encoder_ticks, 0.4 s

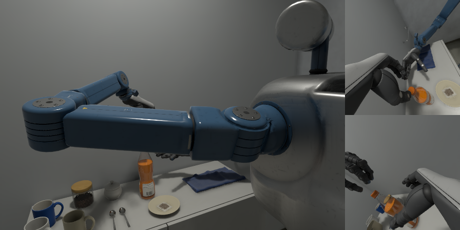R joints 37 19 -55 104 47 -26 80, 670 244 205, -18 97 -17, 98 18 -1, 133, tips 17 -10 176, 30 144 178, 6 144 178, -18 144 173, -39 141 149. L joints 110 71 -97 107 117 -66 -31, 651 342 346, 1 -1 -100, -43 90 -1, 60, tips 21 -26 177, 34 -107 178, 9 -107 178, -14 -57 94, -30 -55 84. Torso joints 448. Camera -350 626 636, 90 -39 -21, -40 -91 -5
2474,2260,1422,3226,2587,1751,2958,133,17,-10,176,30,144,178,6,144,178,-18,144,173,-39,141,149,3294,2860,940,3270,3382,1302,1695,60,21,-26,177,34,-107,178,9,-107,178,-14,-57,94,-30,-55,84,448

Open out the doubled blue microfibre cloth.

2476,2261,1420,3224,2590,1755,2955,132,18,-9,176,30,144,178,6,144,177,-17,144,173,-39,143,148,3315,2871,937,3298,3326,1319,1811,60,21,-26,177,34,-107,179,9,-107,178,-14,-57,94,-31,-56,84,449
